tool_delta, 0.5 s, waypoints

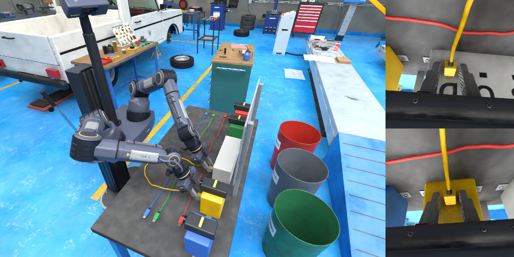R 32 766 528, 51 84 -20, 36 0 93, 30. L 92 766 687, 54 82 -21, 36 0 93, 30. Base. Camera 1665, 0 60 80, 100 0 0

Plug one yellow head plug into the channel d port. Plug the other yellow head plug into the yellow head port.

R517494466506500508500 L515529459494500492500 B500500500
